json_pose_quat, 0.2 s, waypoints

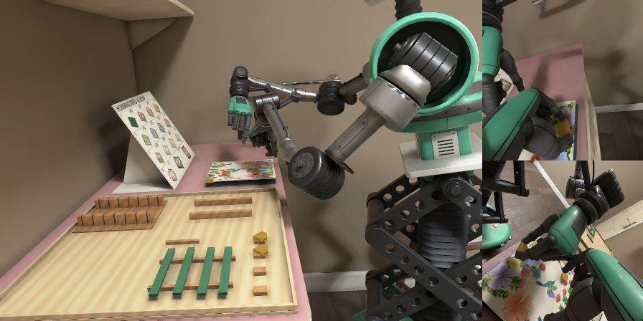R 551 -151 115, 13 15 -98, -44 89 8, 51, tips 15 0 124, 14 88 126, 6 43 74, -10 40 66, -21 39 59. L 451 -147 71, -17 -24 -96, -64 77 -8, 10, tips 14 -30 124, 15 -65 125, 7 -45 62, -10 -43 56, -22 -42 51. Base. Camera 149 1081 385, 31 -92 -26, -95 -30 -7
{"right": {"position": [0.551, -0.151, 0.115], "rotation": [0.080, -0.224, 0.970, 0.057], "gripper": 0.051, "thumb": [0.015, 0.000, 0.124], "index": [0.014, 0.088, 0.126], "middle": [0.006, 0.043, 0.074], "ring": [-0.010, 0.040, 0.066], "little": [-0.021, 0.039, 0.059]}, "left": {"position": [0.451, -0.147, 0.071], "rotation": [0.119, 0.329, -0.933, 0.087], "gripper": 0.010, "thumb": [0.014, -0.030, 0.124], "index": [0.015, -0.065, 0.125], "middle": [0.007, -0.045, 0.062], "ring": [-0.010, -0.043, 0.056], "little": [-0.022, -0.042, 0.051]}, "base": [0.000, 0.000, 0.000]}

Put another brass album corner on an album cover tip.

{"right": {"position": [0.549, -0.149, 0.114], "rotation": [0.079, -0.226, 0.969, 0.059], "gripper": 0.053, "index": [0.015, 0.093, 0.125], "middle": [0.006, 0.043, 0.075]}, "left": {"position": [0.456, -0.197, 0.071], "rotation": [0.073, 0.272, -0.957, 0.063], "gripper": 0.000, "thumb": [0.016, -0.054, 0.115], "index": [0.019, -0.042, 0.117], "little": [-0.021, -0.041, 0.052]}}
